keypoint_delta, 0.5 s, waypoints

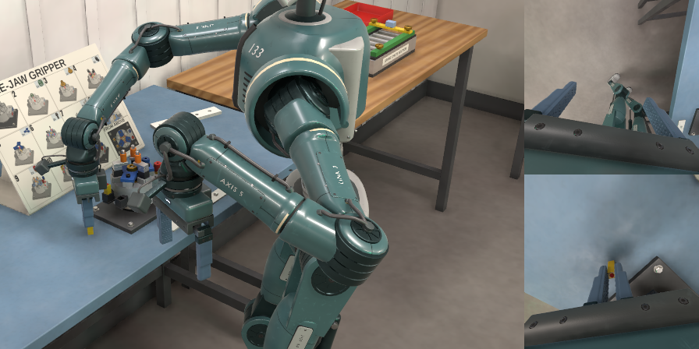R -357 906 1418, 0 100 0, -32 0 95, 12. L -106 707 1012, 1 100 1, -58 0 82, 110. Base. Camera 945, 1 48 88, 100 -3 0

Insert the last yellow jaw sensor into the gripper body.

R502479501499501504501501495 B500500500
